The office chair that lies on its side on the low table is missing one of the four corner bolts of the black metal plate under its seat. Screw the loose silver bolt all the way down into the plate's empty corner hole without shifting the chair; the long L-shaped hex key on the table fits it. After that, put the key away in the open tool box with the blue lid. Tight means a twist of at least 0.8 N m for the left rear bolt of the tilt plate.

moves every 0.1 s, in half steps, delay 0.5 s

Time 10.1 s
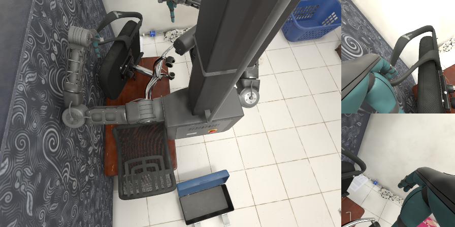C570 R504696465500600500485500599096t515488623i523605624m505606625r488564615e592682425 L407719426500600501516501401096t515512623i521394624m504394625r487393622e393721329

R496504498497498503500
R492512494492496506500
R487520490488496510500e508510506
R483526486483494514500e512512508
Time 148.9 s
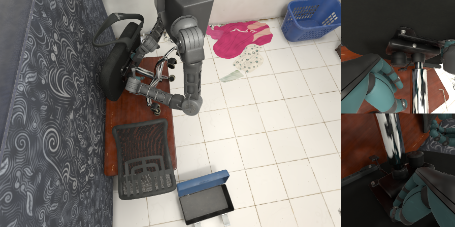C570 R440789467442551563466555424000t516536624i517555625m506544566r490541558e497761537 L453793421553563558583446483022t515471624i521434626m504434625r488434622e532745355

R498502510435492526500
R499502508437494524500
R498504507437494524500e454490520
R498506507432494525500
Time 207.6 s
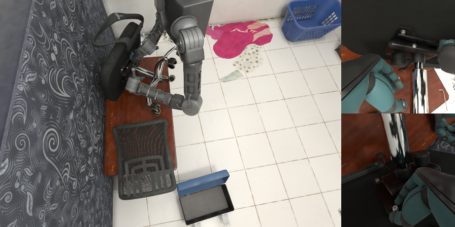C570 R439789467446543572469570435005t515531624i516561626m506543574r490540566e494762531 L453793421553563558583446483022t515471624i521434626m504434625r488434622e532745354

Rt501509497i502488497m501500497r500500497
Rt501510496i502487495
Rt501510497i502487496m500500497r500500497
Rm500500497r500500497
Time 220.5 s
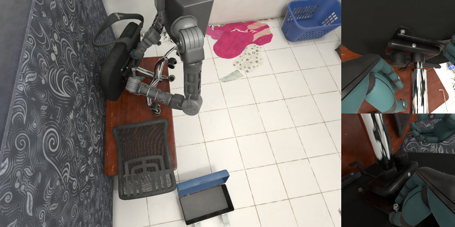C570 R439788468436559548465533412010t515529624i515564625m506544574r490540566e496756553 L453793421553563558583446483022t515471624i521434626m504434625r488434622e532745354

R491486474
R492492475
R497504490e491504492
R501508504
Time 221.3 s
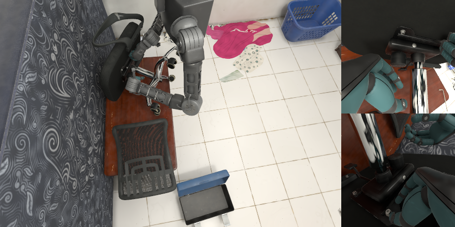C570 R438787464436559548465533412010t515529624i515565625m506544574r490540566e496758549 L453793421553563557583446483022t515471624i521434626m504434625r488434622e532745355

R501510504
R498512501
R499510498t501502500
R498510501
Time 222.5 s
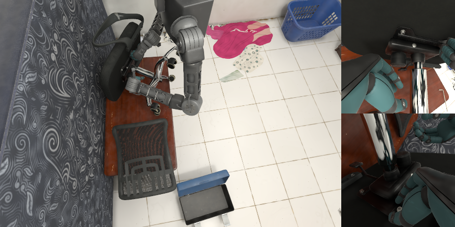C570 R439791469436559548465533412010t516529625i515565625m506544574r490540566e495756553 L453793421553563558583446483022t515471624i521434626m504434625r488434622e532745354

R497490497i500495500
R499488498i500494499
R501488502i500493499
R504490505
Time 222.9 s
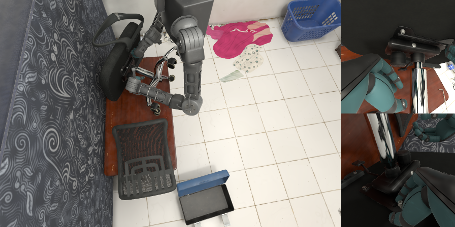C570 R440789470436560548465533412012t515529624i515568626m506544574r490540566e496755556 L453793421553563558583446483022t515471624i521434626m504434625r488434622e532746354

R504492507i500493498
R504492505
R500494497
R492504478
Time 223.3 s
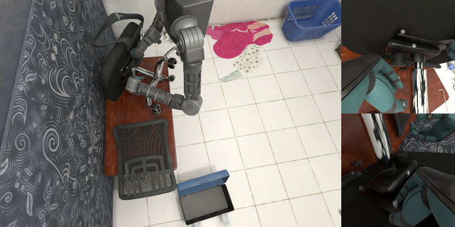C570 R440787469436559548465533412012t515528624i515568626m506544574r490540566e496755555 L453793421553563558583446483022t515471624i521434626m504434625r488434622e532745354

R485514460i500499500
R486516465i499503501
R493514485
R500510506i499503501
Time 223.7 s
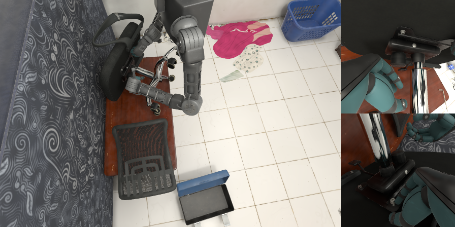C570 R440785470435559548465533412009t515528624i515563625m506544574r490540566e496755555 L453793421553563558583446483022t515471624i521434626m504434625r488434622e532745354

R502506512i500502500
R502506509
R502508506t501501500
R501510504
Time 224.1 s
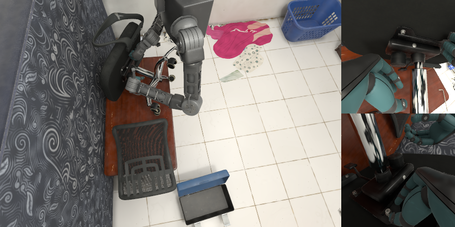C570 R438787464436559548465533412009t515528624i515562625m506544574r490540566e495758549 L453793421553563557583446483022t515471624i521434626m504434625r488434622e532746355

R501510504t502501500
R498510501
R499510498
R498510501t501502499
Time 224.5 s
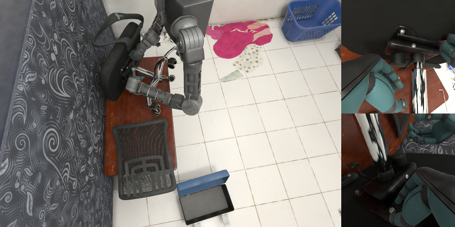C570 R438789466436559548465533412011t514528624i515565625m506544574r490540566e495757551 L453793421553563558583446483022t515471624i521434626m504434625r488434622e532745354

R501508507
R507498520
R512490529t499500500
R511486525
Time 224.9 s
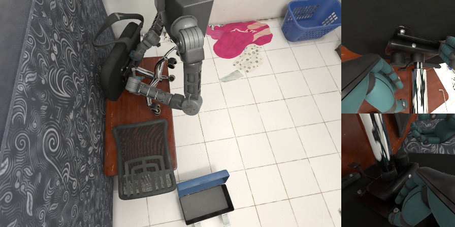C570 R438790466436559548465533412011t516528625i515565625m506544574r490540566e495757551 L453793421553563558583446483022t515471624i521434626m504434625r488434622e532745355

R505488512
R500490497
R498490494
R498488494i500496499
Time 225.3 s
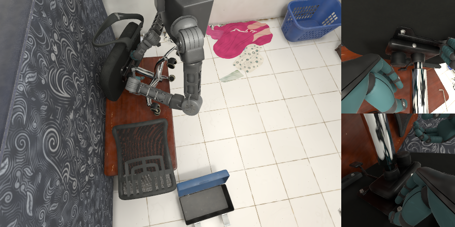C570 R439791469436559548465533412009t516530624i515565625m506544574r490540566e496756553 L453793421553563558583446483022t515471624i521434626m504434625r488434622e532745354

R497490497
R499488498i500494499
R501488502i500493499
R504490505
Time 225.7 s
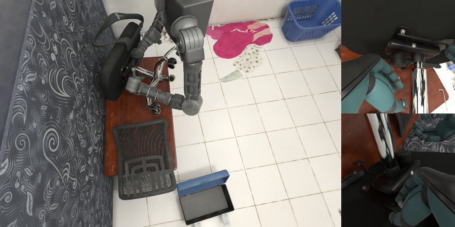C570 R440789470436560548465533412012t515529624i515568626m506544574r490540566e496755556 L453793421553563558583446483022t515471624i521434626m504434625r488434622e532746354

R505492506i500493499
R504492505
R500496500
R495512491
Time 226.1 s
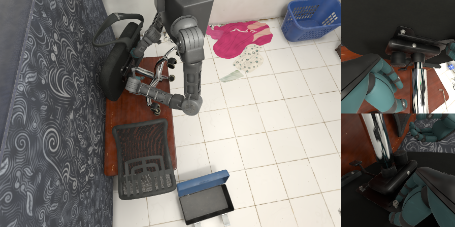C570 R439787469436559548465533412012t515529624i515568626m506544574r490540566e496755555 L453793421553563558583446483022t515471624i521434626m504434625r488434622e532745354

R491526486
R494526490i499502500
Ri499505501
Ri499503500
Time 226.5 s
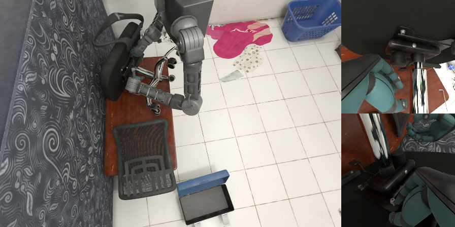C570 R440785470436559548465533412009t515529624i515562625m506544574r490540566e497755555 L453793421553563558583446483022t515471624i521434626m504434625r488434622e532745354

Ri500503500
Ri500503500
R500500497509502498500
R500502497518502493500
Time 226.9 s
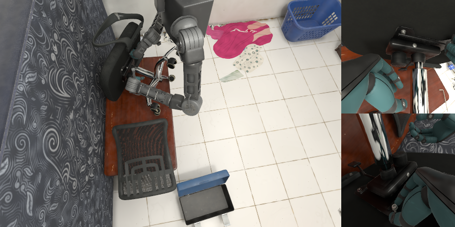C570 R439788468436559548465533412008t515529624i516561625m506544574r490540566e496756553 L453793421553563557583446483022t515471624i521434626m504434625r488434622e532746355

R500504494526502491500
R500504494532504489500
R500504494537504488500
R500504494535504486500
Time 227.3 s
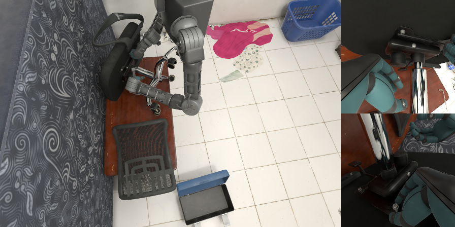C570 R439788468436559548465533413010t515529624i515564625m506544574r490540566e496756553 L453793421553563558583446483022t515471624i521434626m504434625r488434622e532746354

R500502494529502488500
R502502496524502491500
R502500499513502494500
hold
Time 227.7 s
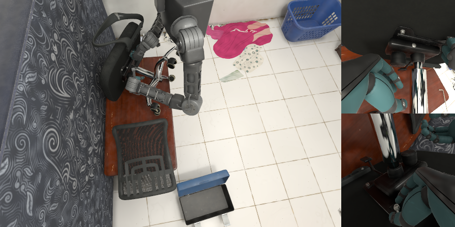C570 R439789468441553561466552422010t515529624i515565625m506544574r490540566e496759544 L453793421553563558583446483022t515471624i521434626m504434625r488434622e532745354

hold
hold
hold
Rt500504500i500497500
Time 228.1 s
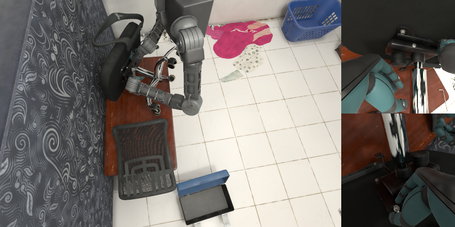C570 R439789467446544572469569434010t515529624i515565625m506544574r490540566e495762533 L453793421553563558583446483022t515471624i521434626m504434625r488434622e532745354

hold
R498502501t500504500
Rt500503500i500497500
Rt500503500i500497500
Rt500503500
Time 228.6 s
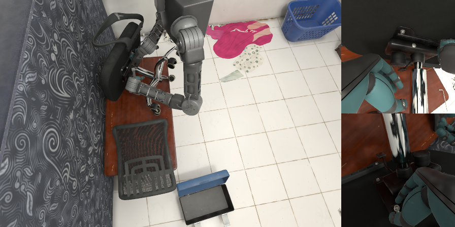C570 R439789467446544572469569435010t515529624i515565625m506544574r490540566e495762532 L453793421553563558583446483022t515471624i521434626m504434625r488434622e532745354

Rt499503500i500497500
Rt499503500i500497500
Rt499504500i500496500
Rt500502499i500498499
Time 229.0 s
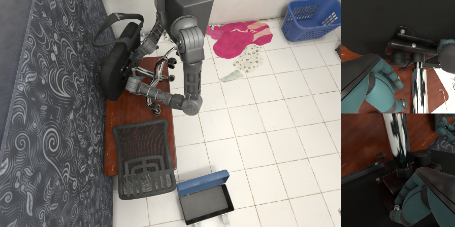C570 R439789467446544572469569435003t515534624i516561625m506544574r490540566e495762532 L453793421553563558583446483022t515471624i521434626m504434625r488434622e532745354

Rt501505498i501495498m500500497r500500497
hold
Rt501507498i501493498m500500497r500500497
Rm500500497r500500497
Rt500506499m500500497r500500497
Rm500500497
R500498500497500503500t500504499i501495499m500500497r500501498
R501496502479498510500e500494537
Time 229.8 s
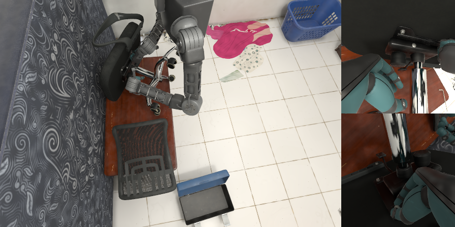C570 R439789467446544572469569435000t516537624i516559625m506544572r490540564e495762532 L453793421553563558583446483022t515471624i521434626m504434625r488434622e532745354

R501494504459496516500
R502496509447494518500t500505498
R502496509443494519500
R504496507444494521500
R502498506444494521500t501506499i501493498m500500499
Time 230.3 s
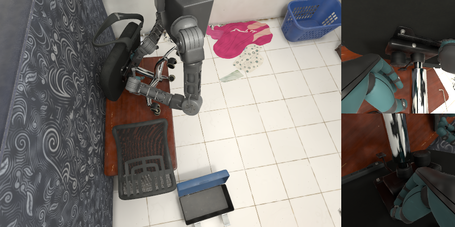C570 R439789467446544572469569434000t516538624i516558625m506544568r490541560e495762532 L453793421553563558583446483022t515471624i521434626m504434625r488434622e532745354

R501500507444494521500t500504499i500495498
R502500509443494522500t501505499
R502500509443496522500e485454570
R501502507444494521500t501506498i501494498
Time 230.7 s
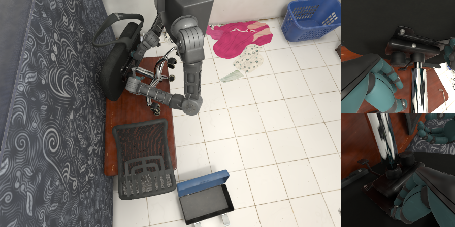C570 R439789468438558553465540415000t515538624i516559626m506544567r490541559e496758549 L453793421553563558583446483022t515471624i521434626m504434625r488434622e532745355

R501502507444494521500i501492498r500501499
R501502507444494521500t500505499i500495499
R501504507444494521500i501495499
R500504506443494522500
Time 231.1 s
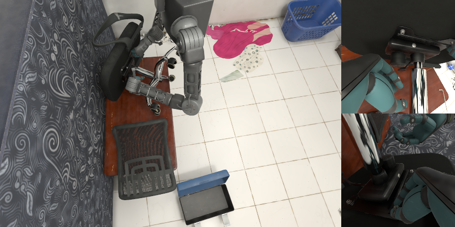C570 R440789468427563526466499406000t515537624i516559625m507544566r490541559e495748568 L453793421553563558583446483022t515471624i521434626m504434625r488434622e532745354

R500504506441494520500r500500501
R500504506441494520500t501506498i501494498
R498504504443496519500t501507497i501493497r500500499
R500506503444496521500t501508497i501491497m500501498
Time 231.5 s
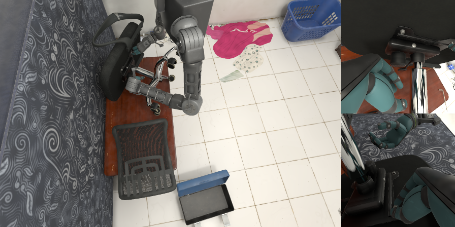C570 R440789469418557499473458413000t516538624i516559626m507544566r490542559e492741577 L453793421553563558583446483022t515471624i521434626m504434625r488434622e532746354

R500506503444494521500t501509497i501491497r500501498
R498506501444494521500t501511497i501490497m500501498r500501498
R498508501443494519500t502511496m500500498
R498508501443496519500
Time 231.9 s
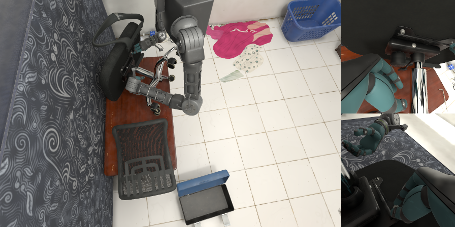C570 R440789469411539475485425436000t515538625i516559626m507544566r490542559e486743576 L453793421553563558583446483022t515471624i521434626m504434625r488434622e532746354

R497508500444496521500
R497506500449496520500t502509497i501492497
R497504500466498513500t502511497i501491497
hold
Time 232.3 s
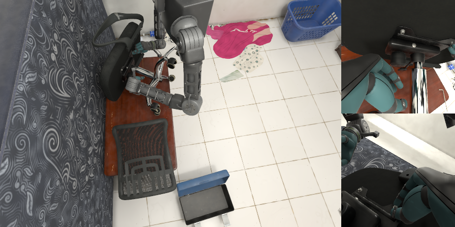C570 R440790469409513461500405469000t515537624i516557625m507545564r490543557e483750566 L453793421553563557583446483022t515471624i521434626m504434625r488434622e532746354

R498500501497500500500t502510497i501493497
Rt502508498i501494498
Rt502505498i500497499m500500501
Rm500500502r500499502
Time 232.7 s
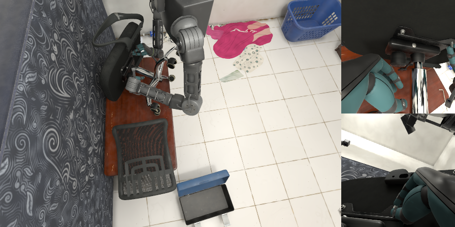C570 R440790469411484457514401508000t515537624i516557625m507545563r490543556e482758550 L453793421553563557583446483022t515471624i521434626m504434625r488434622e532746354

Rm500499503
R497500503r500499502
hold
hold
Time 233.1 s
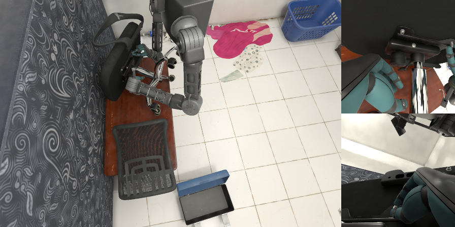C570 R440790469412479458516402514000t515537624i516557625m507545563r490543556e481759546 L453793421553563558583446483022t515471624i521434626m504434625r488434622e532746354

R496500501t501507499i501495499r500500501
Rt501505499i501496499
Rt501506498i501495498
Rt500503499i500497499
Rt500499500i499500500r500500499
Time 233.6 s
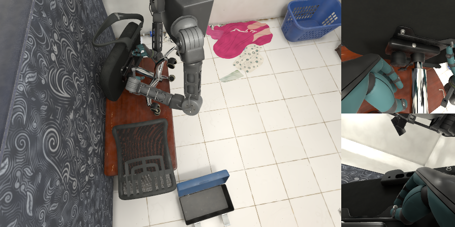C570 R440790469412479458516402514000t516537624i516558625m507544566r490542558e481759547 L453793421553563558583446483022t515471624i521434626m504434625r488434622e532746354

Rt500498500i499502500
Rt500496500i499504500
Rt500493500i500506500m500500502r500499502
Rt499493500i499506500r500499505
Rt499492500i500503500m500500502r500499505
Rt499496500m500500502r500499505
R502500499t499499500m500500502
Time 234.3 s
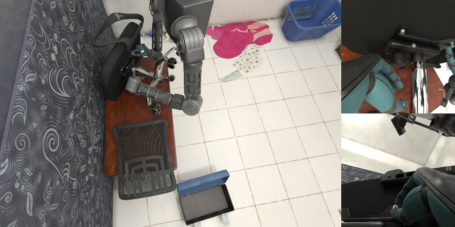C570 R440790469412479458516402514001t516535624i516560625m507544566r490542558e481759547 L453793421553563558583446483022t515471624i521434626m504434625r488434622e532746354

R506500498t500501500m500500502
R509498498519502492500m500500502r500500501
R507492499556506479500m499500502
R504488502584510469500m499500502
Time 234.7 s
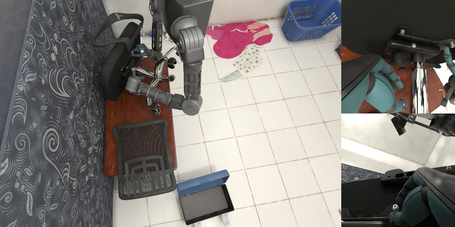C570 R439790469412479458516402514012t515527624i515565625m507544568r490541564e481759547 L453793421553563558583446483022t515471624i521434626m504434625r488434622e532746354

R503486503600510463500m500500502
R502486496601510462500m500500502
R502488490592506467500m500500502
R501490489578504471500m500500502e546464540
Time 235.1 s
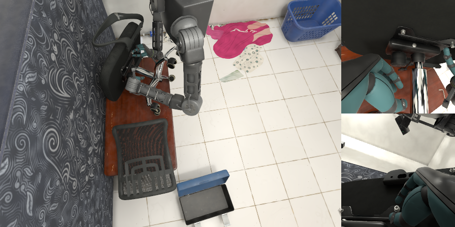C570 R440790468410487458512401505011t515528624i515565625m507544570r490540565e482759548 L453793421553563557583446483022t515471624i521434626m504434625r488434622e532746355

R499492490570506475500
R499492493566506476500
R499494493563506476500e531512481
R498494491562506477500e488526471
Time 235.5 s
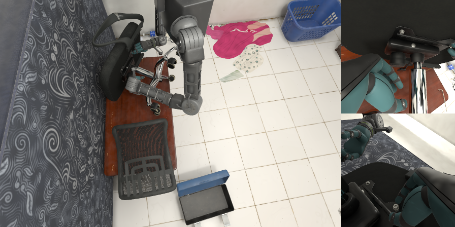C570 R440790469410534473486419442011t515528624i515565625m506543573r490540566e485746572 L453793422553563558583446483022t515471624i521434626m504434625r488434622e532746355

R495498491564506477500e475542451
R495500491575506474500e491556421
R497502490584506469500
R497504487593508464500
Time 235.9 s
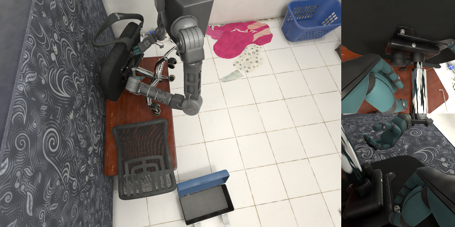C570 R440789468418557500472460413011t515528624i515565625m506543574r490540566e496742576 L453793421553563558582446483022t515471624i521434626m504434625r488434622e532745354

R490508488603510461500
R491504489587508466500
R495498494547504481500
hold
